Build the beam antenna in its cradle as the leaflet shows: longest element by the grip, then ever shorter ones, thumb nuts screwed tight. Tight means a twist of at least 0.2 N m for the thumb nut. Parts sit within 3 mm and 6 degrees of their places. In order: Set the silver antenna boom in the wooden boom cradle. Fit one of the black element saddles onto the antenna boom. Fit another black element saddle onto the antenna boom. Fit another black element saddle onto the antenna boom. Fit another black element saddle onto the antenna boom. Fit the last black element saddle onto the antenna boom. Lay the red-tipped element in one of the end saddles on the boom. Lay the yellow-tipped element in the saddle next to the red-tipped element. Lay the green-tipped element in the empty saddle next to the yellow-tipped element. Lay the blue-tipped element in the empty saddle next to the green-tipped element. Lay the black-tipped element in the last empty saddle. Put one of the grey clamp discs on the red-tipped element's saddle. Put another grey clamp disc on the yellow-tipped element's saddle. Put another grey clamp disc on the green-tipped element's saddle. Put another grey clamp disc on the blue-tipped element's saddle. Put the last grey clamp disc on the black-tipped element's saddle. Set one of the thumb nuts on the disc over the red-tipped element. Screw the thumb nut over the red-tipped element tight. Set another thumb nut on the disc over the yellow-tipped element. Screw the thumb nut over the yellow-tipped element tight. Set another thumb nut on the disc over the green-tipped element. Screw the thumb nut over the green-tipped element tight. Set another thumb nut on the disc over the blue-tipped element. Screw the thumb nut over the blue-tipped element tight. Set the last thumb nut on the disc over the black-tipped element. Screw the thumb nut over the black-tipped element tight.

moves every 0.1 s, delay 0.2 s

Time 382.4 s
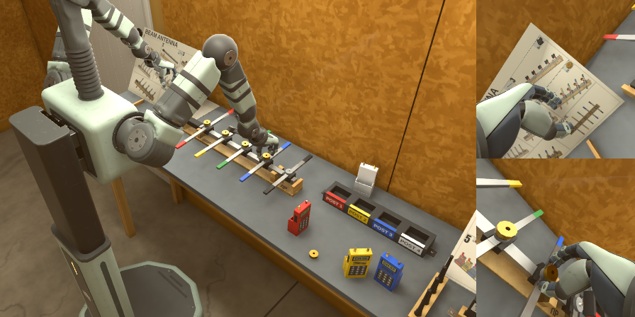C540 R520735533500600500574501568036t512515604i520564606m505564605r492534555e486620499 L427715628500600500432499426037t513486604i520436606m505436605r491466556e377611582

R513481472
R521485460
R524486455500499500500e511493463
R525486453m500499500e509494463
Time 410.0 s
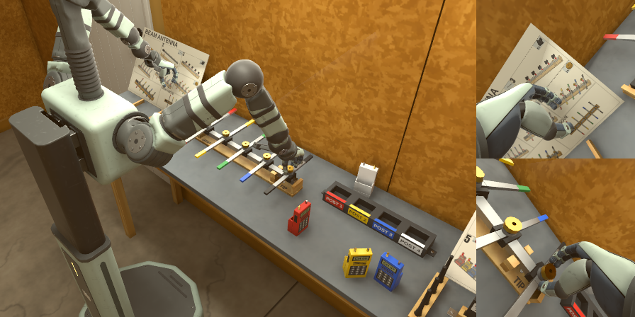C540 R539735515500600499534501594036t513514605i520563606m506564605r492534555e504628469 L427715628500600500432499426037t513486604i520436606m505436605r491466556e377611582

R499500499500443500500
R497500499500443500500
R497500499500443500500
R497499499499443500500
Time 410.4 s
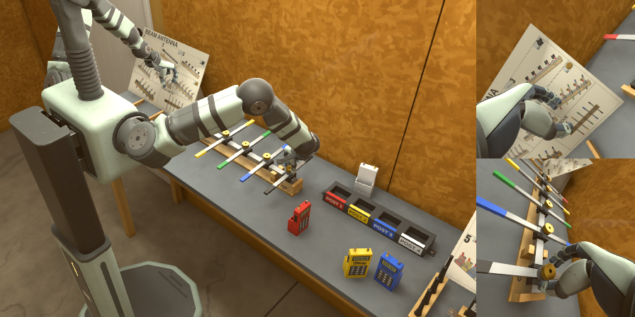C540 R539735516500600500448500586036t513514605i520563606m506564605r492534555e510641472 L427715628500600500432499426037t513486604i520436606m505436605r491466556e377611582

R497499498499444500500
R497500498499444500500
R497500498499444499500t500501500i500499500e497531527
R497499499500444499500t500505500i500495500m500496500
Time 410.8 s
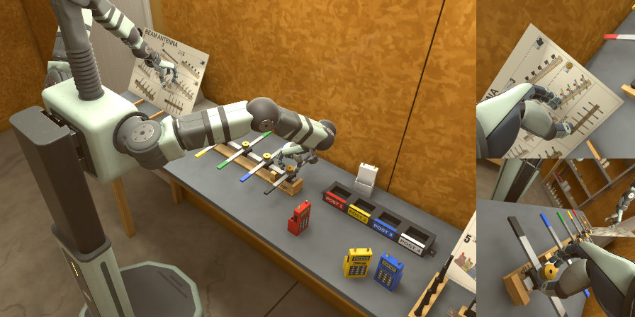C540 R539735516500600500401500514036t513514605i520563606m506564605r492534555e513660480 L427715628499600500432499426037t513486604i520436606m505436605r491466556e377611582

R497498500499444500500i500495500m500493500e489507534
R497498499499461500500t500505500i500494500m500496500e489495527
R498498499499484500500t500505500i500495500m500495500
Rt500504500i500496500m500496500
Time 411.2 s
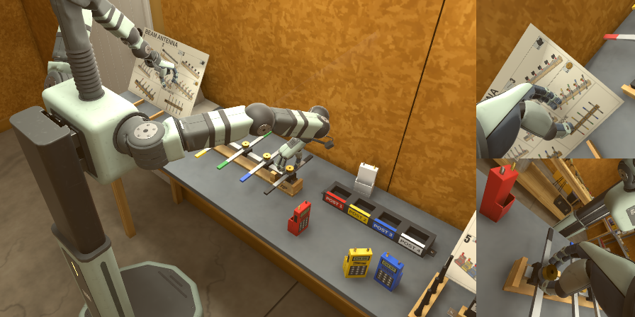C540 R539735516500600500419500442027t513519605i520558606m506559605r492534555e509663492 L427715628500600500432499426037t513486604i520436606m505436605r491466556e377611582

R499499498i500499500m500498500
Rt501509498i500495499m500498499r500500499
Rt502518494i499491497m499494497r500500497
Rt503521493i499489496m499493497
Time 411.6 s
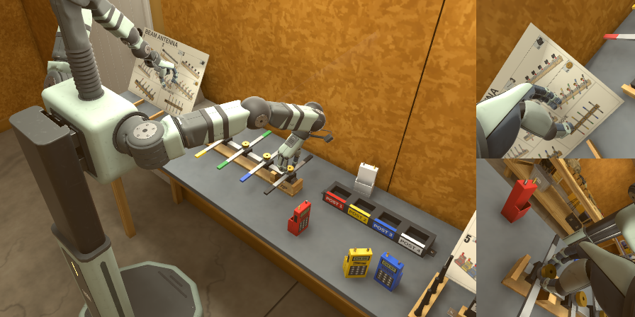C540 R539735515500600500421499439022t512521605i520556606m506556605r492534555e508663493 L427715628500600500432499426037t513486604i520436606m505436605r491466556e377611582

R497499499t502518494i499490497m500495498
Ri498488497m500494499r500500498
Rt502516495m500495499r500500498
Rt501512497i498490497m500497499r500500498
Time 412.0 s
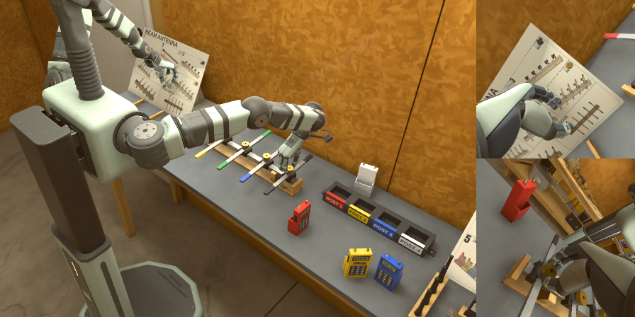C540 R539735516500600499420499440018t513524604i521555605m505553604r492534553e508663493 L427715628500600500432499426037t513486604i520436606m505436605r491466556e377611582

Rt501508498i499493498m500499500r500500498
R498499500501507500500t501507498i499494498m500501500r500500498
R498499500501529500500t501507499i499495499r500500498
R497499500501549500500t501507499r500501498
